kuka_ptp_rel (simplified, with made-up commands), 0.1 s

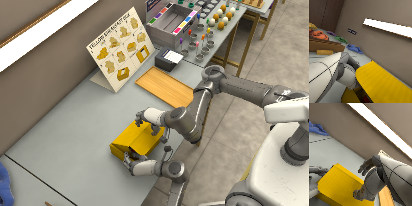R joints 64 27 -72 128 20 -110 96, 549 29 993, 21 0 -98, 98 1 21, 54, tips 13 16 134, 26 86 135, 7 86 135, -11 43 71. L joints 17 27 -60 118 -45 -93 148, 561 132 900, 84 -28 -46, -38 -92 -12, 0, tips 17 -42 134, 26 -61 136, 7 -56 135, -11 -47 60. Torso joints 722. Base. Camera 130 511 1969, 38 -49 -78, -79 -62 0

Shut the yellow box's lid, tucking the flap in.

R: PTP_REL {A1 -0.31, A2 -0.03, A3 -0.24, A4 -0.40, A5 -0.31, A6 0.46, A7 -0.01}
R: GRIP(54.4)
